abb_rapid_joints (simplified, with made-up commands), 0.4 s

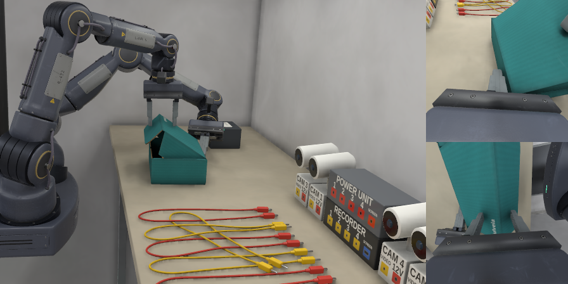R joints -60 36 -28 79 -1 78 -50, 419 47 141, 3 0 -100, -100 7 -3, 61. L joints -1 51 -4 67 36 82 63, 548 54 43, -23 -79 -57, -96 29 0, 0. Torso joints 404. Base. Camera 234 -1405 466, 22 94 -25, 97 -21 7
T_ROB_R: MoveAbsJ [-60.2,36.4,-28.1,79.0,-1.0,78.4,-50.4], v10, fine, tool0;
T_ROB_R: g_MoveTo 60.9;
T_ROB_L: MoveAbsJ [-1.5,50.7,-3.6,66.6,36.0,81.8,63.2], v10, fine, tool0;
T_ROB_L: g_MoveTo 0.0;
Set_torso [404.0];
Set_base [0.0,0.0,0.0];

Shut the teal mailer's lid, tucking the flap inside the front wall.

T_ROB_R: MoveAbsJ [-63.6,34.7,-29.5,83.4,-5.3,71.8,-48.0], v50, fine, tool0;
T_ROB_R: g_MoveTo 48.9;
T_ROB_L: MoveAbsJ [-1.6,51.1,-3.5,66.0,35.8,82.6,63.2], v10, fine, tool0;
T_ROB_L: g_MoveTo 0.4;
Set_base [0.0,0.1,0.0];
